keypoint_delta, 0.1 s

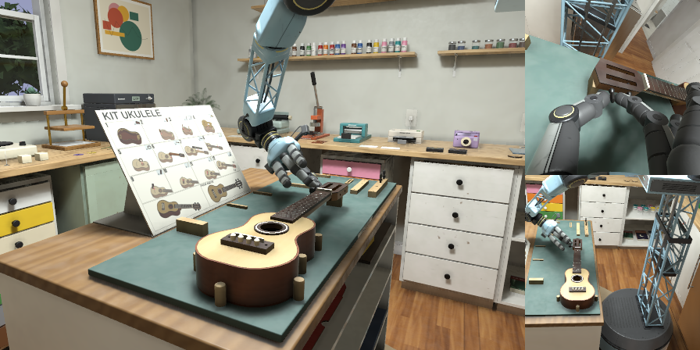R 137 237 936, 57 50 -65, -50 -41 -76, 6, tips 0 -16 177, 30 117 163, 0 13 179, -30 114 166. Base. Camera 307, 0 22 98, 100 -1 0

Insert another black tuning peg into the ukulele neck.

R500500500502502503498498496t500499500i500500500m500501500r500502499 B500500500
